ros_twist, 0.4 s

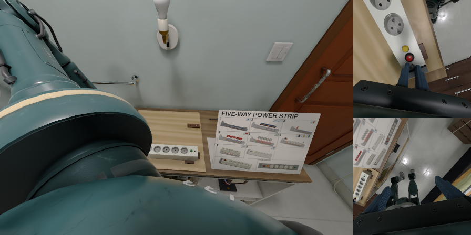R 368 -196 437, 0 0 -100, 0 -100 0, 110. L 131 468 74, 0 0 -100, -99 -12 0, 15. Base. Head 47 45. Camera 85 60 601, 48 52 -70, 73 -68 0

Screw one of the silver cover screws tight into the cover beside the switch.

right_twist: {linear: {x: 0.000, y: 0.000, z: 0.000}, angular: {x: 0.00, y: 0.00, z: 0.00}}
right_gripper: {position: 0.110}
left_twist: {linear: {x: -0.011, y: -0.007, z: 0.001}, angular: {x: 0.02, y: 0.00, z: 2.20}}
left_gripper: {position: 0.015}
cmd_vel: {linear: {x: 0.000, y: 0.000}, angular: {z: 0.000}}
head: {pan: 0.00, tilt: 0.00}
